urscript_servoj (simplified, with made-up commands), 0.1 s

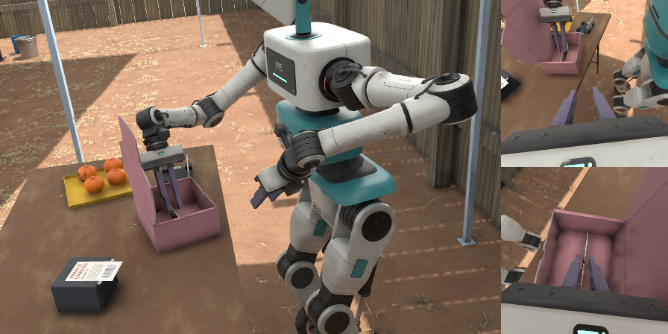R joints 49 16 -45 83 -113 89 -48, 499 6 865, -3 50 -86, 100 8 1, 20. L joints 54 106 -67 125 -45 55 -74, 324 286 974, 18 -67 -72, -97 -26 0, 39. Torso joints 366. Base. Camera 706 1440 1633, -27 -86 -42, -94 34 -9
right: servoj([0.8613, 0.2725, -0.7938, 1.4470, -1.9643, 1.5514, -0.8292])
right: rq_move(214)
left: servoj([0.9489, 1.8500, -1.1706, 2.1837, -0.7907, 0.9565, -1.2830])
left: rq_move(176)
set_torso([0.366])
set_base([0.000, 0.000, 0.0000])

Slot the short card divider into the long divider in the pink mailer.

right: servoj([0.9123, 0.2992, -0.7614, 1.5079, -1.9099, 1.6257, -0.7644])
left: servoj([0.9489, 1.8502, -1.1700, 2.1850, -0.7915, 0.9560, -1.2815])
set_base([0.000, 0.000, -0.0003])
